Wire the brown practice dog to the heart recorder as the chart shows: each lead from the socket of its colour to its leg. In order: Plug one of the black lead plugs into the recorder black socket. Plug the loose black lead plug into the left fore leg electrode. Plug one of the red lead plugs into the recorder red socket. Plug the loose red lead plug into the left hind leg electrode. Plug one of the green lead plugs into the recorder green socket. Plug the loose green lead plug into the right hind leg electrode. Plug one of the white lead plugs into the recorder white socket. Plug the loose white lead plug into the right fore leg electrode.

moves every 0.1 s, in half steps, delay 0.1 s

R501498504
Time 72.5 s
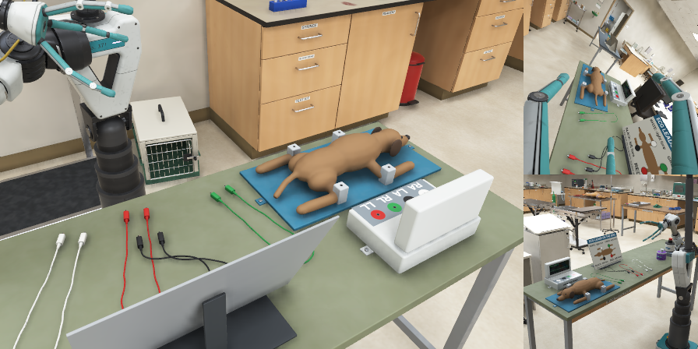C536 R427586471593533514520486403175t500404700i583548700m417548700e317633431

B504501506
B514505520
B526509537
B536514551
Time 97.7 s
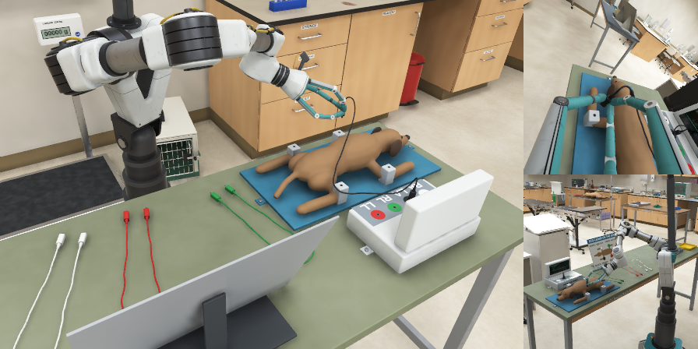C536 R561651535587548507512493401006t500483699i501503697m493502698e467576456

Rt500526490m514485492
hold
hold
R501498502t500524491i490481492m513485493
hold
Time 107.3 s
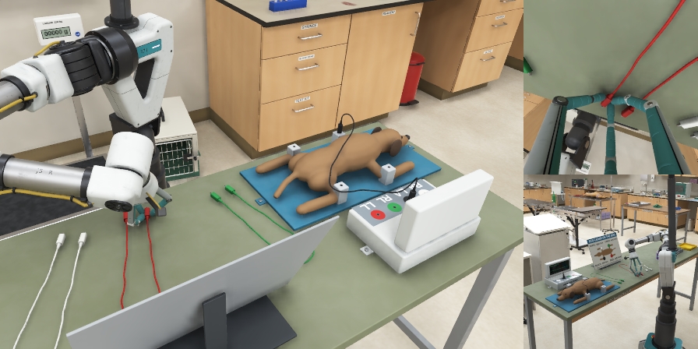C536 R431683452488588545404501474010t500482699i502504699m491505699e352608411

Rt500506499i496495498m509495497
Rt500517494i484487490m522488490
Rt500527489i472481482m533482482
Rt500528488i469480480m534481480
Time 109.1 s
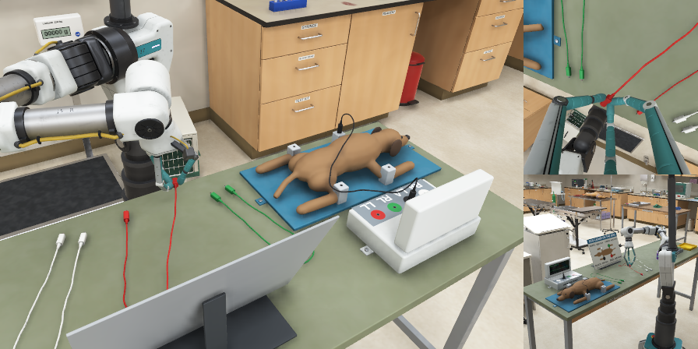C536 R456654451506597524409515462006t500483698i501504698m494503698e368594407

R647416503451480460500t500526490i472481482m532482482
R651428504447480461500t500527489i470480481m533481481
R654438506445478462500
R657448504444478464500t500526490e611428524
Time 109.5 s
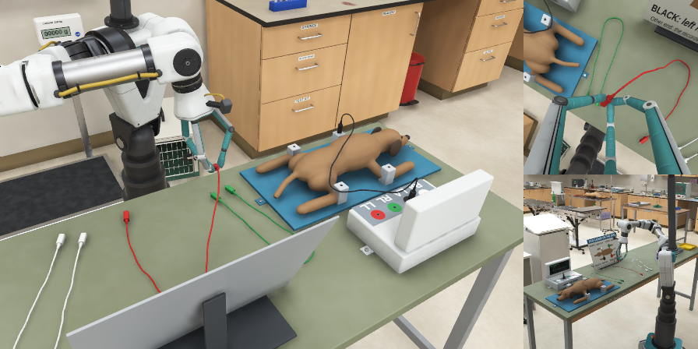C536 R481642449525597499417521447005t500484698i501504698m494503698e386581408

R659456504442478465500e616430533
R662464505441480467500e622434542
R664472505439482470500e627440549
R665482502438484472500
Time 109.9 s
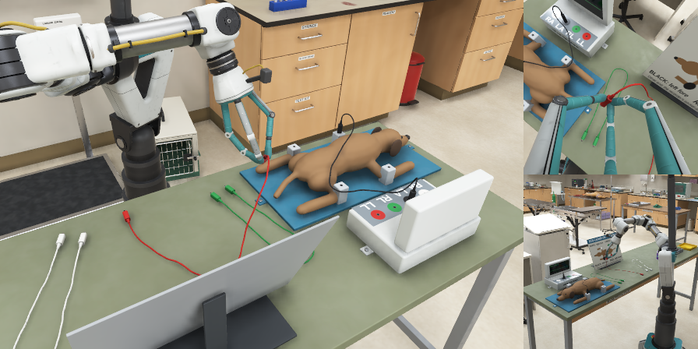C536 R508636448543587474428515433005t500484698i501504698m494503698e406569415

R667490502438486474500
R669500501439486478500
R668510499443488481500
R668524497446490485500e645508583
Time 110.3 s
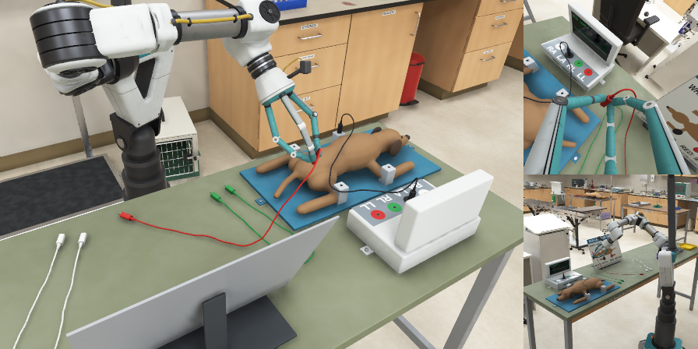C536 R536634446555568452434500425005t500484698i501504698m494503698e429564426

R663538496450494485500e642524586
R651558496459496489500e631546579
R632576497468496490500e616562569
R597588497
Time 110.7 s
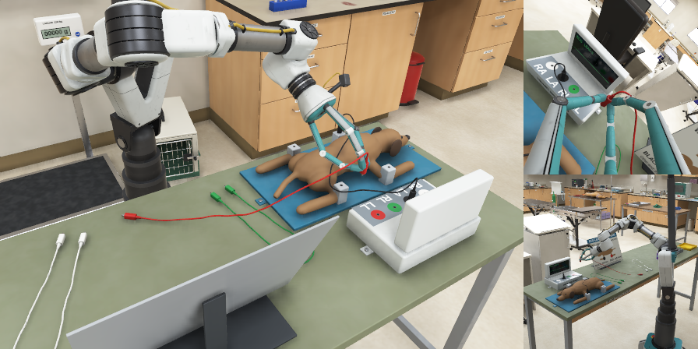C536 R562640445561552439436486424005t500484698i501504698m494503698e451569440

R562590497
R529566498
R510538499t500523492i474481485m530483484
Rt500518494i481485489m524487488
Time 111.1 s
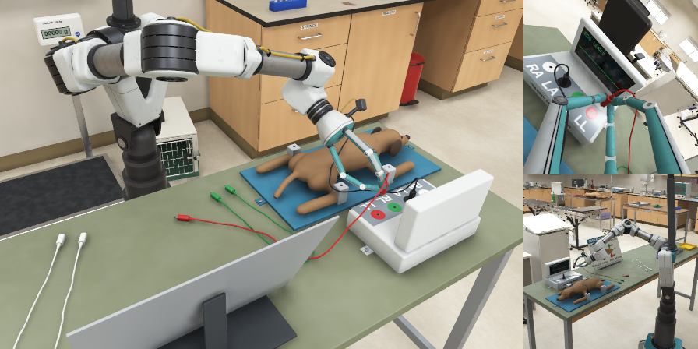C536 R570652444562548438436484425005t500484698i501504698m494503698e459577444

hold
Ri480485489
hold
hold
hold
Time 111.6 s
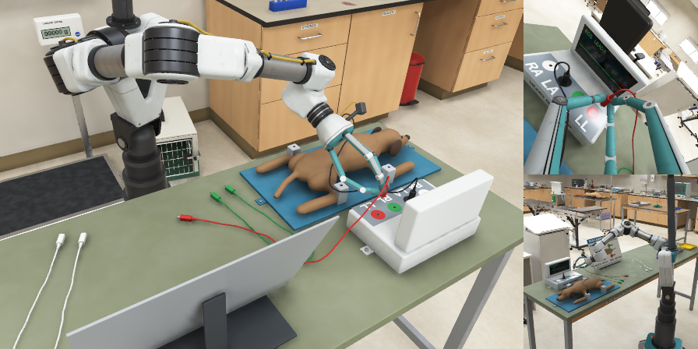C536 R570652444562548438436484424006t500484698i501504698m494503698e459577444

hold
R499496502
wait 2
R499514502
R498532501
R498546501
R498550499502502499500
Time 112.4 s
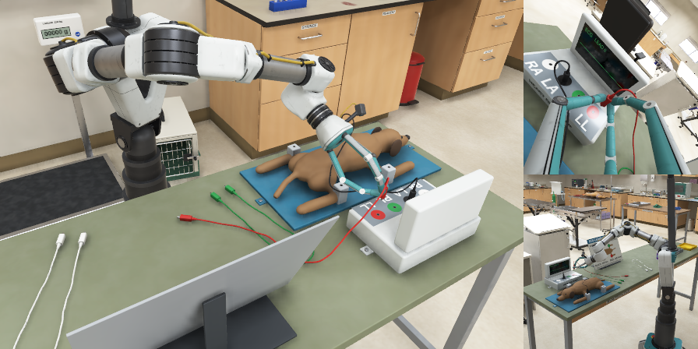C536 R569656444562548438436484424006t500484698i501504698m494503698e459579444

R496544501
R498534501
R499526502500500500500
R499522502
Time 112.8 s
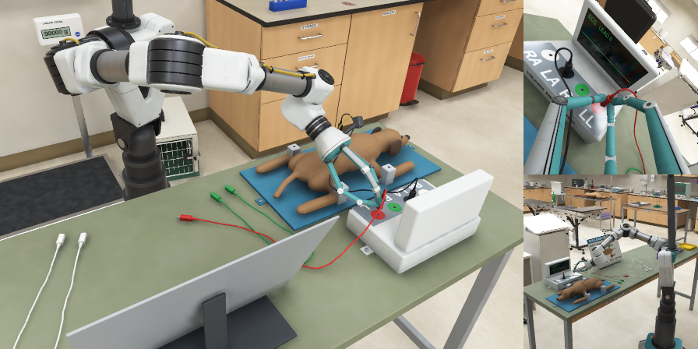C536 R569662444561549438436485425006t500484698i501504698m494503698e461583443

R499520502
R499520502
Rt500521493i477483486m527485486
R499514502t500524491i473481483m530483483
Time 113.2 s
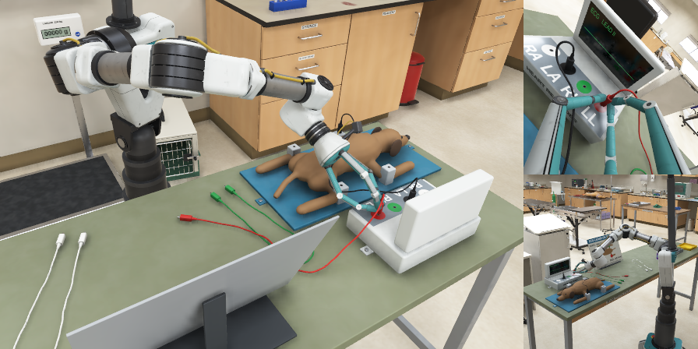C536 R569665444562548438436485425006t500484698i502505698m494503698e462585444

Rt500526490i470479481m533481481
hold
hold
Rt500534485i462474473m541476473
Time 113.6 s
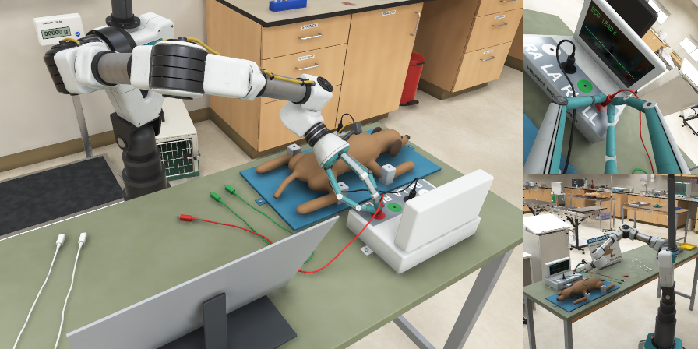C536 R569665444562548438436485425005t500484698i502504698m495503698e462585444

R501510502t500535484i460473471m543475471
R501516502t500535484i459473471
R501520502
R501524502
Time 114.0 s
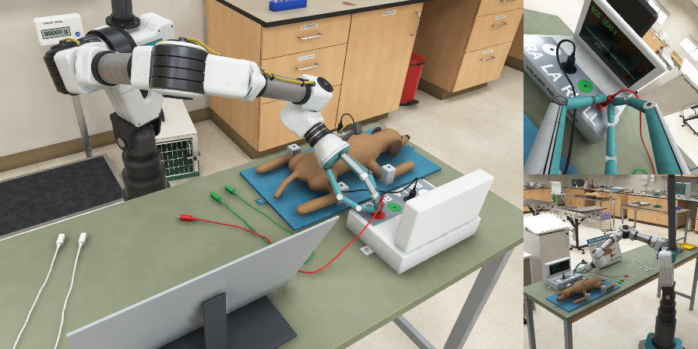C536 R569666444562548438436485425005t500486697i501505698m495504698e462586444

R501526502
R500526500i459472470
R500518500
hold
